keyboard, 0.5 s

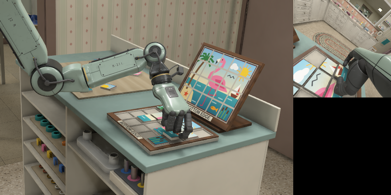R 126 579 1233, 0 100 0, 50 0 -87, 26, tips 22 25 129, 23 88 131, 8 54 77, -14 52 68. Base. Camera 611, 2 35 94, 100 -7 0

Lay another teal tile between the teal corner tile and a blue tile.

> f12 w1 x15
